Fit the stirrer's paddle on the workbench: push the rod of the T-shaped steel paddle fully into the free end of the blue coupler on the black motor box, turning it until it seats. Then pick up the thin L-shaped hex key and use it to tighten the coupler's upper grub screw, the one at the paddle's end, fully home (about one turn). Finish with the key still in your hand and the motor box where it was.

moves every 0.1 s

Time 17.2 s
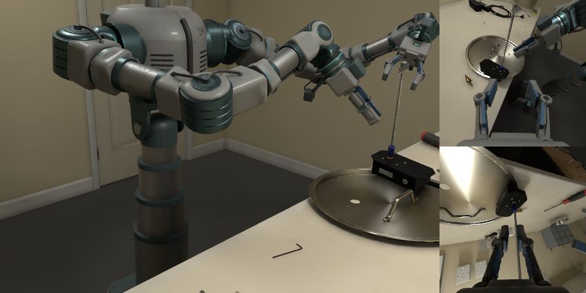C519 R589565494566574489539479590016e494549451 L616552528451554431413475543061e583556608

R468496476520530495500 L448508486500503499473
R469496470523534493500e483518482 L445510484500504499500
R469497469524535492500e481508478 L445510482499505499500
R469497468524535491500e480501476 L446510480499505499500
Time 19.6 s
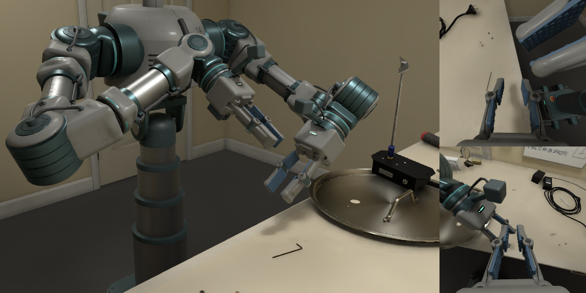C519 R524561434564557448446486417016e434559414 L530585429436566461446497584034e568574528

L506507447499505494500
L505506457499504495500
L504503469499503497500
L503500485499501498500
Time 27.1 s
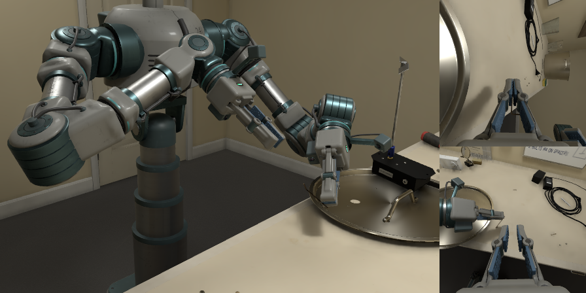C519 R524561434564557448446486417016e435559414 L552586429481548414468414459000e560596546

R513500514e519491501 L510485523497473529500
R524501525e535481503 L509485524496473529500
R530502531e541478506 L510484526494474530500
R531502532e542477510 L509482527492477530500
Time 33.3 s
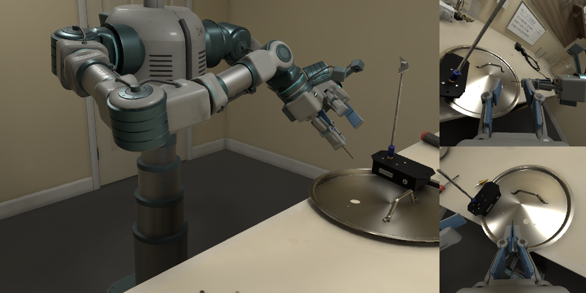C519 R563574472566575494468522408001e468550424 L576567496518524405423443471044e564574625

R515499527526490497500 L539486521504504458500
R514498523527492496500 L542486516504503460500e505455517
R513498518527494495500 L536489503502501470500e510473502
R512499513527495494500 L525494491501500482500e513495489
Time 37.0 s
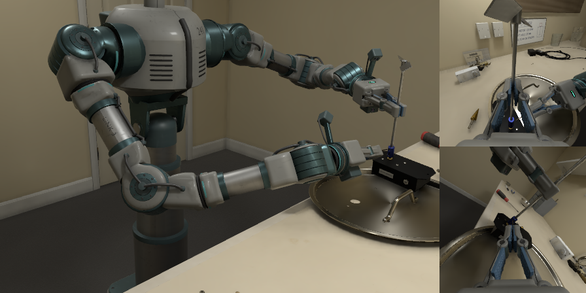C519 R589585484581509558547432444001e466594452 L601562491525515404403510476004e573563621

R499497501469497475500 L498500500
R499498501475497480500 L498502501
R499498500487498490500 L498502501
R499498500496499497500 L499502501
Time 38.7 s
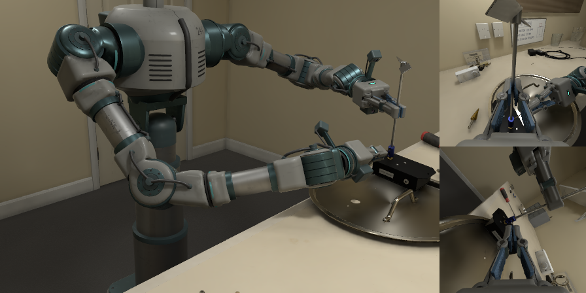C519 R591585483577508563543421457001e470592453 L601562491526514404404510476004e573564621

R499498502538504533500
R499499502539504533500
R499498502538504533500
R499498502538504533500
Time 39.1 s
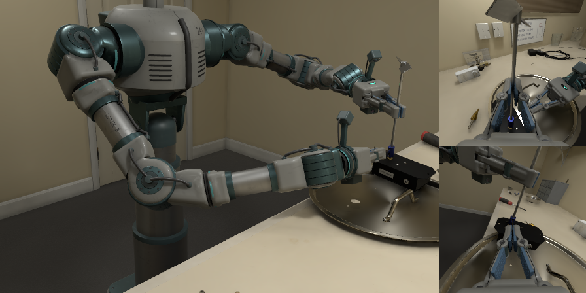C519 R591585483577508564564483425001e470591451 L601562491526514404404510476004e573564621

R499497503538505533500
R499497503538505533500
R499497502538504533500
R499497502538504533500
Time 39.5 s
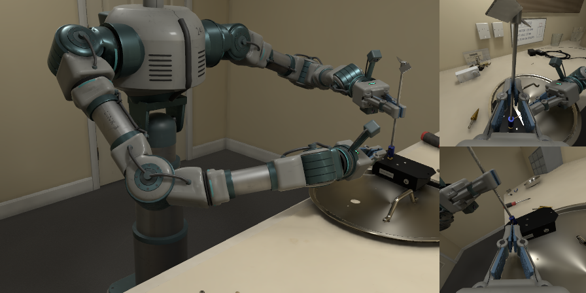C519 R590585483577508563550554432001e469589448 L601562491526514404404510476004e573563621

R499497502538504533500e502496497
R499496502538504533500
R499497502536504530500
R500497502522503519500
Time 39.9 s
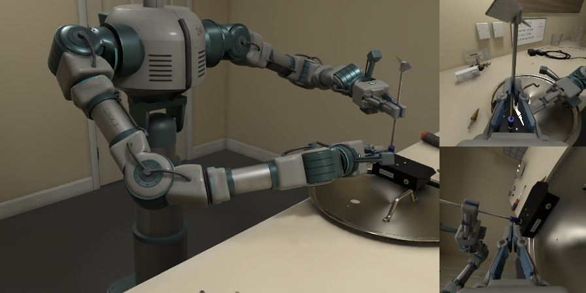C519 R590584484577508563511596475001e469587446 L601562491526514404404510476004e573563621

R499498501508501507500
R496499499
R494499497498500498500
R495500496485498486500
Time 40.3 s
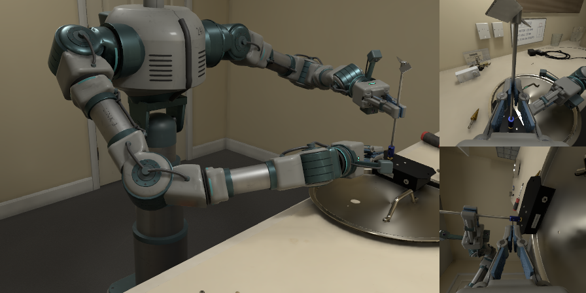C519 R589585483577508563506598481001e468586444 L601562491525514404403510476004e573564621

R498500498471496474500
R499500500464496468500
R499499500462497467500
R499498500462496467500
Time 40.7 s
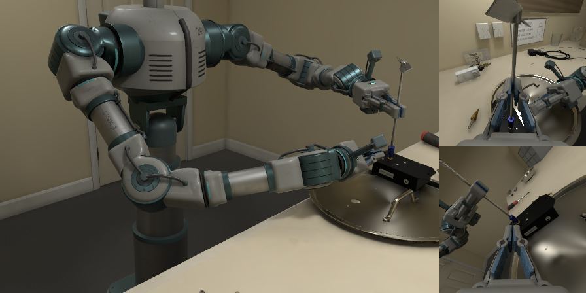C519 R589585483577508563544566439001e468589447 L601563491525514404403510476004e573564621

R499498500463496468500
R500499499463496467500
R499499499462496467500
R499499500462496467500
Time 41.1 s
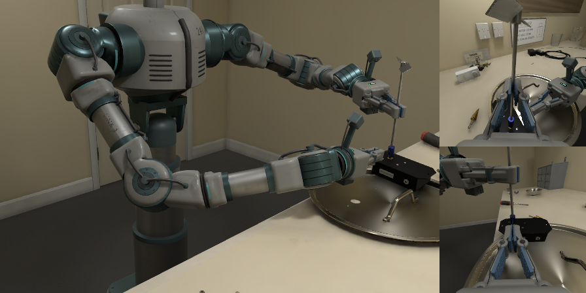C519 R589585482577508563563498423001e468591450 L601563491525514404404510476004e573564621

R500498500462496467500
R500498500463496467500
R500498499463496467500
R499498499462496467500
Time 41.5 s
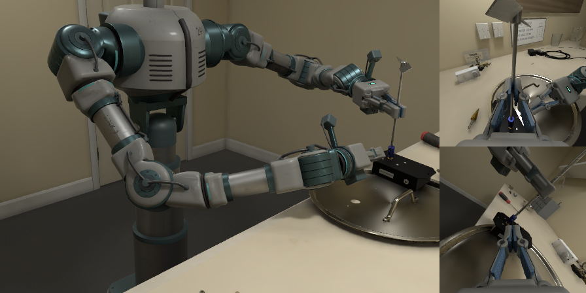C519 R590585482577507563549431447001e469593452 L601563491525514404404510476004e573564621

R499498500465496470500
R499498500478497481500
R499498500492499493500
hold
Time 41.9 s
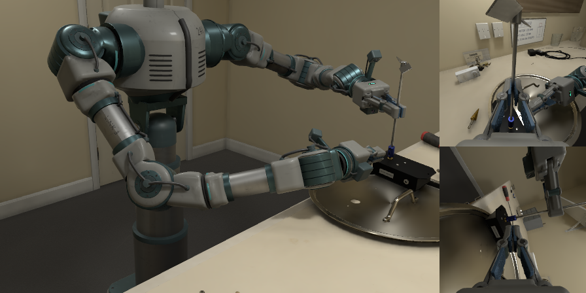C519 R590585482577508563527406478001e469593453 L601563491525514404404510476004e573564621

hold
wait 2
R501498501500499500500
R503497503
R503497504
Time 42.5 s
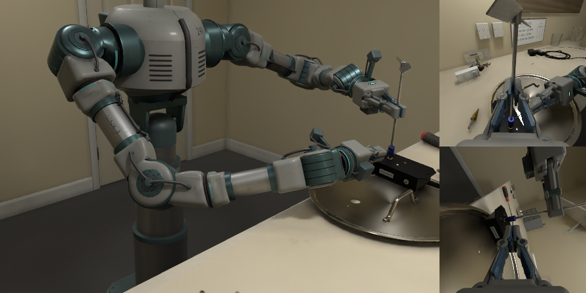C519 R590585482576507564528406478001e470592454 L601563491525514404404510476004e573564621

R502498503
hold
R501498501502500502500
R500499502515502513500
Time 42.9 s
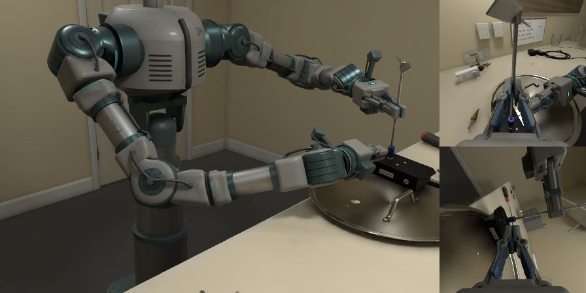C519 R591584483576508564529407477001e471592454 L601563491526514404404510476004e573564621

R500499502529504526500
R500500502537504532500
R499499502538504533500
R499498502537504534500e502498500
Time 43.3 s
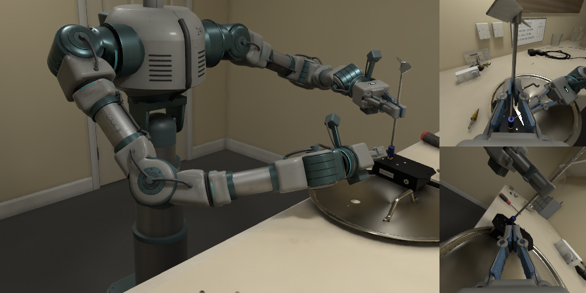C519 R591585483577507564557448437001e470591452 L601563491526514404404510476004e573564621

R499498502537504534500
R499499502538504533500
R499498502538504533500
R499498503538504534500
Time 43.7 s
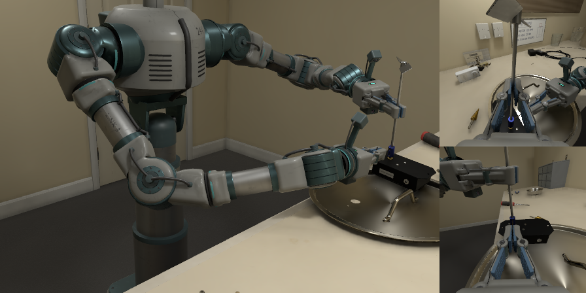C519 R591585483576507564562520424001e470590451 L601563491526514404404510476004e573564621

R499497502538504534500
R499498502538504533500
R499497502537504533500
R499497502537504533500
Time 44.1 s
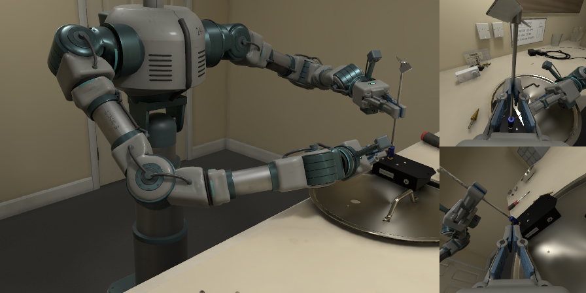C519 R591585484577508564533581451001e470588448 L601563491526514404404510476004e573564621

R499497502535504531500
R500497501523502520500
R499497501
R497498499
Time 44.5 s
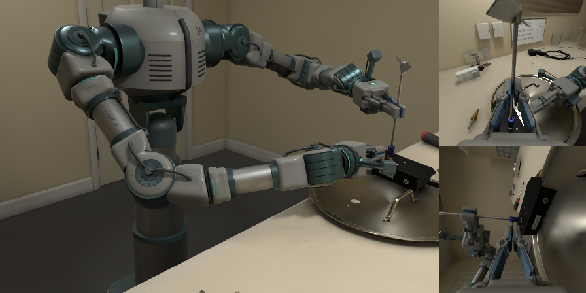C519 R590585484576508564505598482001e470586446 L601563491526514404404510476004e573564621

R494499497498500498500
R495500496485498486500
R497500498471497473500
R499500500464496468500
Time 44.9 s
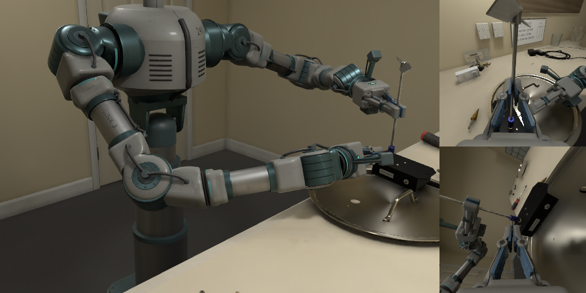C519 R589585483576507564524589461001e468588447 L601563491525514404404510476004e573564621

R500499500463496467500
R499499499463496467500
R499499499463496467500
R499498499463496466500
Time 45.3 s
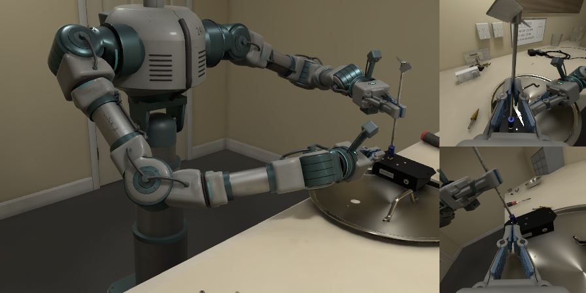C519 R589585482576508564558535427001e469590449 L601563491525514404404510476004e573564621

R500499500463496466500
R500498500463496467500
R499498500463496467500
R499498499463496467500
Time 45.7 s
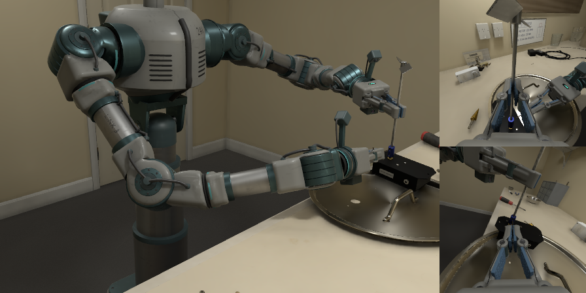C519 R590585482576508564562462431001e469592452 L601563491525514404404510476004e573564621

R500498499463496467500
R500497500463496467500
R499498500465496468500
R498498500478498480500
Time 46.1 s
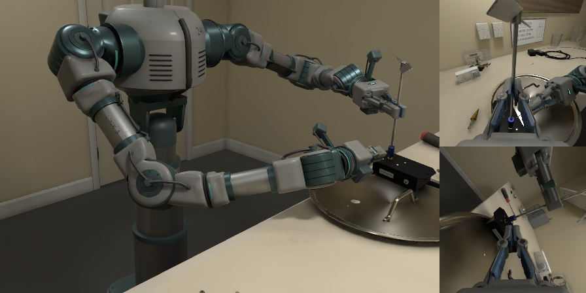C519 R590585482576508564533410471001e470593454 L601563491525514404404510476004e573564621

R499498500492499493500
hold
hold
hold
hold
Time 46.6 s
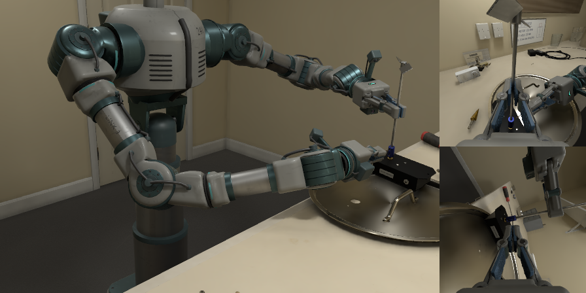C519 R590585482576508564528406478001e470593454 L601563491525514404404510476004e573564621

R498498499
hold
hold
hold
R501499502
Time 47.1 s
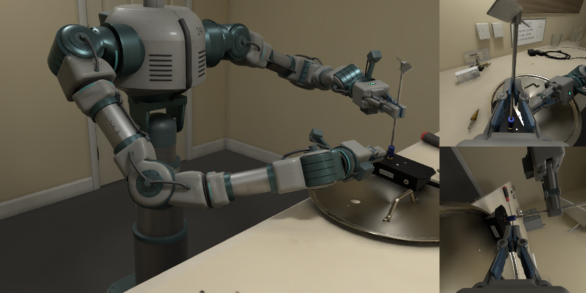C519 R590585482576508564528406478001e470593454 L601563491525514404404510476004e573564621

R502498503
R502498504
R502498503
R501498502
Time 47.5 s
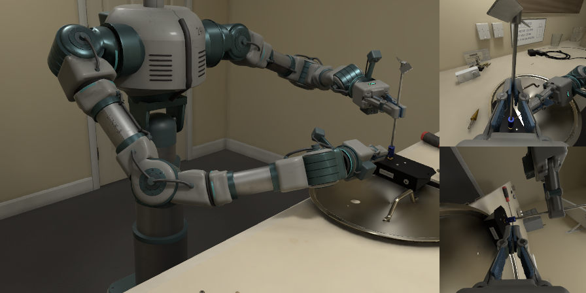C519 R591585483576508564528406478001e471592454 L601563491525514404404510476004e573564621

R500498501503501502500
R499498501516502514500
R499499502530504527500
R499499502537504533500
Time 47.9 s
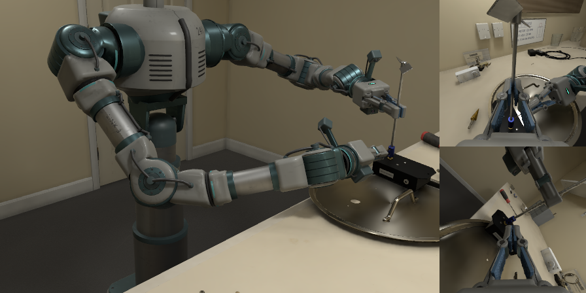C519 R591585483577508564548428451001e471592454 L601563491526514404404510476004e573564621

R499499502538504534500
R499499502538504534500
R499499502539504534500
R499499502539504534500
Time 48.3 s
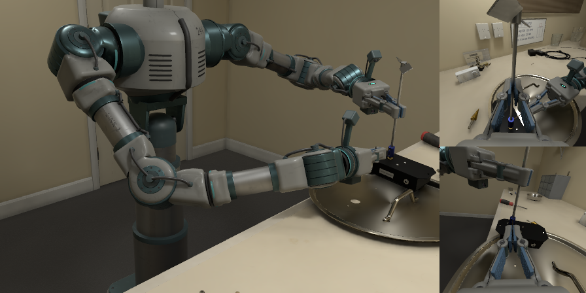C519 R591585483576507564565496424001e470590452 L601563491526514404404510476004e573564621

R499498502538504535500e501497498
R499498502538504535500
R499498502539504534500
R499498502539504534500
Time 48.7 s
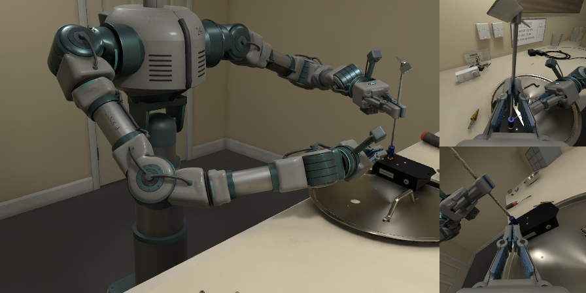C519 R591585483576507564544566440001e470589450 L601563491526514404404510476004e573564621

R499497502538504535500
R499497502538504535500
R499497502536504532500
R499498501523502520500
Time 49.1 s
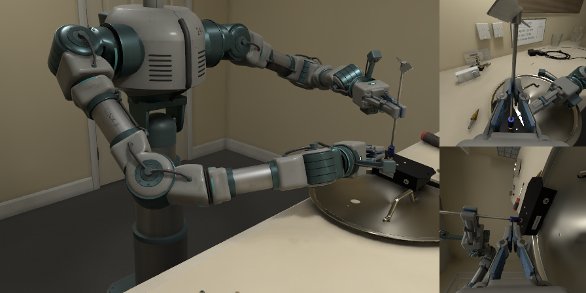C519 R590584484576507564503599485001e469587446 L601563491526514404404510476004e573564621

R499498501509501508500
R497498499
R494499496
R492500494
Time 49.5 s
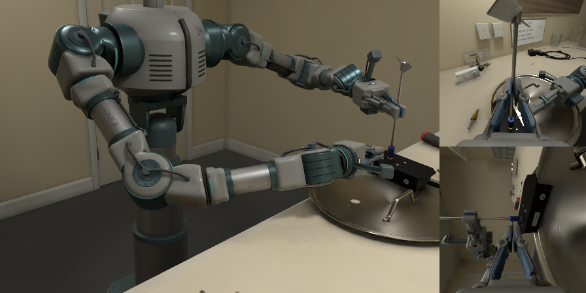C519 R589585483577508564499599489001e468586445 L601563491525514404404510476004e573564621

R491500494
R494499496
R497499499
hold
hold
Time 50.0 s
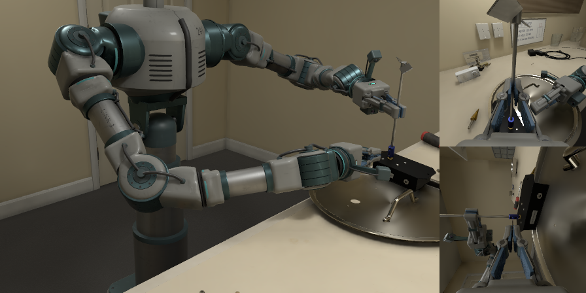C519 R587585481576508564499599489001e466587444 L601563491525514404404510476004e573564621

L498501501500500501534
hold
hold
hold
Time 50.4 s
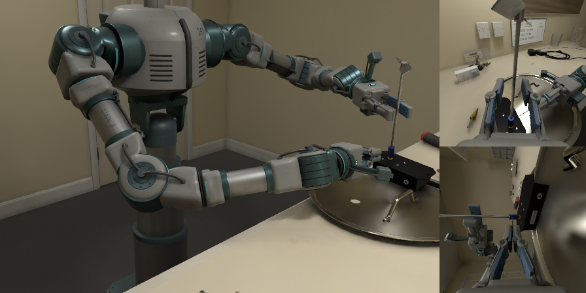C519 R588585482576508564499599489001e466587444 L601563491525514404403509476035e573564621

hold
hold
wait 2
R490492492 L496496511
R482486485 L493493521
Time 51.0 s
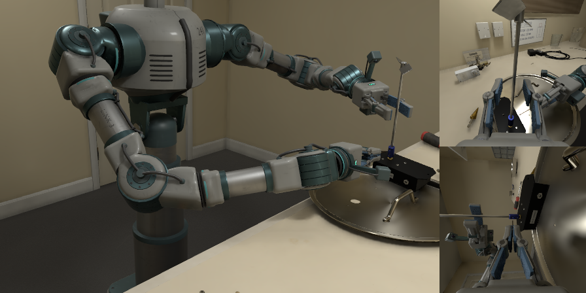C519 R586584480577508564499599489001e465587442 L601563493525514404403509476040e572563623

R478482482 L490491524
R478482483 L490491523
R479483482 L491491523
R480484483 L492491522
